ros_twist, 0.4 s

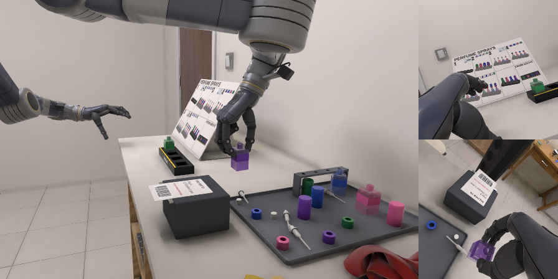R 376 -382 964, 11 -12 -99, -69 70 -16, 27, tips 15 26 124, 23 68 125, 6 68 125, -10 43 56, -22 42 51. L 604 198 929, 16 -73 -66, -57 48 -66, 96, tips 15 12 123, 21 -106 124, 4 -106 125, -13 -107 122, -28 -104 102. Base. Camera -263 -584 1149, 89 39 -24, 41 -91 1

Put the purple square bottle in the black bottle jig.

right_twist: {linear: {x: 0.110, y: 0.250, z: 0.000}, angular: {x: 0.00, y: 0.00, z: 0.00}}
right_gripper: {position: 0.012}
right_thumb: {thumb_x: 0.000, thumb_y: -0.008, thumb_z: 0.003}
right_index: {index_x: 0.001, index_y: 0.005, index_z: 0.000}
right_middle: {middle_x: -0.001, middle_y: 0.003, middle_z: 0.003}
right_ring: {ring_x: 0.000, ring_y: 0.000, ring_z: 0.000}
right_little: {little_x: 0.000, little_y: 0.000, little_z: 0.000}
left_twist: {linear: {x: 0.000, y: 0.001, z: 0.000}, angular: {x: 0.00, y: 0.00, z: 0.00}}
left_gripper: {position: 0.096}
left_thumb: {thumb_x: 0.000, thumb_y: 0.000, thumb_z: 0.000}
left_index: {index_x: 0.000, index_y: 0.000, index_z: 0.000}
left_middle: {middle_x: 0.000, middle_y: 0.000, middle_z: 0.000}
left_ring: {ring_x: 0.000, ring_y: 0.000, ring_z: 0.000}
left_little: {little_x: 0.000, little_y: 0.000, little_z: 0.000}
cmd_vel: {linear: {x: 0.000, y: 0.000}, angular: {z: 0.000}}
